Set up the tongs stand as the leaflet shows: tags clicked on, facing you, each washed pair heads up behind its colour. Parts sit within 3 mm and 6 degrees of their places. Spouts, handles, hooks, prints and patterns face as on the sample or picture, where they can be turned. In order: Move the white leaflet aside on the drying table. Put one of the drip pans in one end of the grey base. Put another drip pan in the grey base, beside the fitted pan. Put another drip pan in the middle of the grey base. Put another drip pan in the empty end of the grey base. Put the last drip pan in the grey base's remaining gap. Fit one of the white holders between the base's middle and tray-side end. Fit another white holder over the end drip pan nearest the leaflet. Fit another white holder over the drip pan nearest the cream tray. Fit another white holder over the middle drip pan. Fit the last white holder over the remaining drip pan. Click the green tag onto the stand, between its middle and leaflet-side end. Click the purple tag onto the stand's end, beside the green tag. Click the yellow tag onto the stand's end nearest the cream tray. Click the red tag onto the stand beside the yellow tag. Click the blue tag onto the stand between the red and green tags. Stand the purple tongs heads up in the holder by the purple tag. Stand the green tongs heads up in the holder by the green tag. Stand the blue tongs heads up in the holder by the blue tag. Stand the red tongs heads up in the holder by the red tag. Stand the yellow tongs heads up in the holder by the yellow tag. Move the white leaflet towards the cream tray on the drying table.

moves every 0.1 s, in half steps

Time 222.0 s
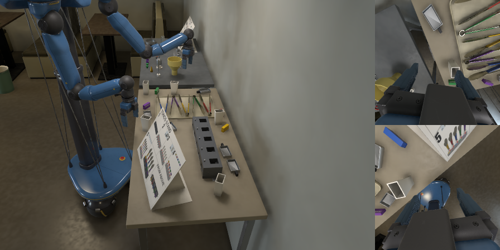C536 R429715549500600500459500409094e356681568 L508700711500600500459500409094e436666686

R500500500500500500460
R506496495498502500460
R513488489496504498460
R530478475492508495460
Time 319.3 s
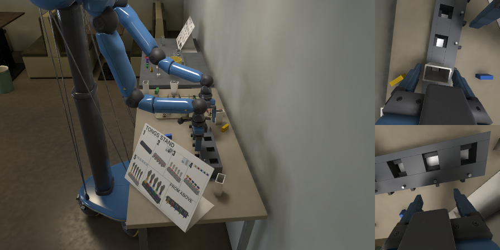C536 R520723512499600500510500400079e441663525 L534719558503594466400500490079e462644611

R508498483498504498500 L500486500
R516494464496506496500 L498472504502500500500
R527490441497512494500 L493458509504500500500
R537488421495518487500 L479458528510502499500
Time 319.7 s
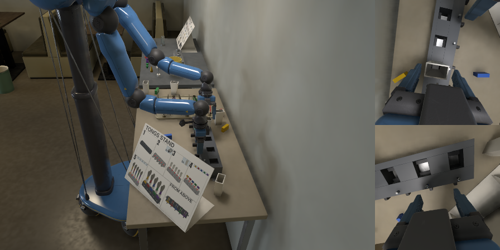C536 R523722504502600498504498400079e444662523 L534713559504594467400500490079e460646612

R542486410494522483500 L456472558520504500500
R542484406494524481500 L439488578526504501500
R544482406496524477500 L435498583528504503500
R544486406498524478500 L437502582526504505500
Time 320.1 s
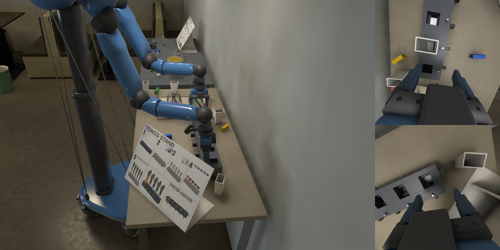C536 R533719483516598493486496401079e449660517 L522709574503599484400501493079e448655617

R546488406498526478500 L439504578522504504500
R546492408500524480500 L446504569518504502500
R541496416500518482500 L458504556514504502500
R531504433499512488500 L469504541510502503500
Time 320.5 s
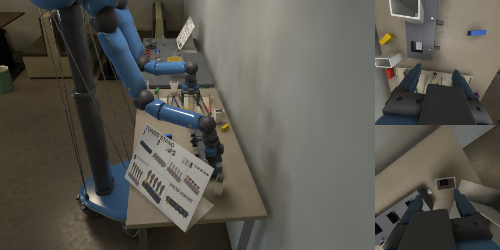C536 R543718463529595490469499405079e456655508 L511709589501600497400501496079e438660623

R521512456499508494500 L479502526
R513514477498504496500 L488500515502500500500
R505514492
R500508500
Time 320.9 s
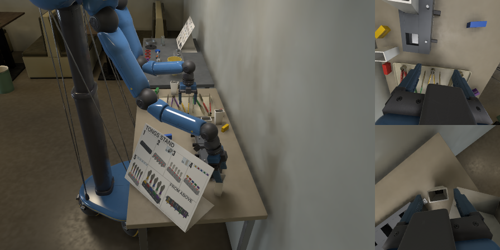C536 R546721456532594488465500406079e460652504 L508710593500600499400500496079e435662625

hold
hold
R500506500
R500514500
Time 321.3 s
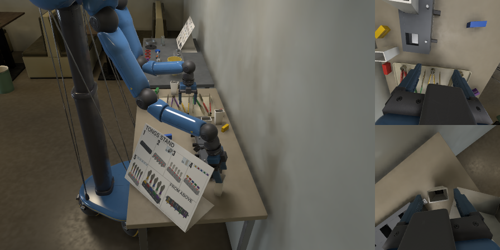C536 R546722457532594488465500406079e460652504 L508710593500600500400500496079e435662625

R500524498 L500500500
R500532498
R500530500
R500524500
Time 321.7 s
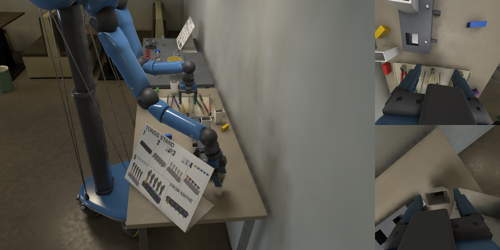C536 R546728456532594488465500406079e461651503 L508710593500600500400500496079e435662625

R500516500
R500508500
R500504500
hold
